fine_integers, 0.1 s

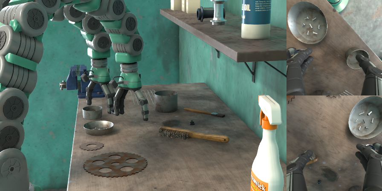R 589 -264 951, -1 -4 -100, 19 98 -4, 112, tips 0 -65 145, 12 64 147, -12 64 147. L 621 -98 950, 0 3 -100, 19 98 3, 112, tips 0 65 146, 12 -64 147, -12 -64 147. Camera -682 -1196 1423, 80 55 -25, 57 -82 -2
58903,-26426,95056,-3061,-31205,672,11195,0,-6516,14521,1152,6385,14660,-1152,6392,14672,62113,-9778,94995,2977,31252,498,11184,0,6528,14557,1151,-6371,14668,-1151,-6361,14669

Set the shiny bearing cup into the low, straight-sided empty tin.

60951,-21891,95155,-2244,-31286,481,11954,0,-6522,14521,1152,6966,14519,-1152,7326,14393,63213,-5537,95195,2159,31327,499,11971,0,6534,14557,1152,-7327,14394,-1152,-6976,14499
